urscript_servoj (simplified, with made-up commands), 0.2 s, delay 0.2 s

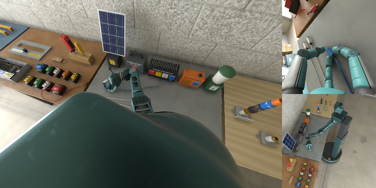R joints -51 32 50 83 -90 82, 205 493 20, -54 42 -73, 57 -45 -68, 24, tips 0 -21 153, 17 10 152, -17 10 152. Torso joints 646. Base. Head 41 64. Camera 76 41 720, 33 29 -90, 66 -75 0
servoj([-0.8968, 0.5618, 0.8710, 1.4520, -1.5663, 1.4323])
rq_move(213)
set_thumb([0.000, -0.021, 0.153])
set_index([0.017, 0.010, 0.152])
set_middle([-0.017, 0.010, 0.152])
set_torso([0.646])
set_base([0.000, 0.000, 0.0000])
set_head([0.7227, 1.1204])

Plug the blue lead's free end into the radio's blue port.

servoj([-0.8970, 0.5649, 0.8583, 1.4514, -1.5654, 1.4243])
rq_move(230)
set_thumb([0.000, -0.015, 0.152])
set_index([0.012, 0.007, 0.151])
set_middle([-0.012, 0.007, 0.152])
set_base([0.000, 0.000, 0.0001])
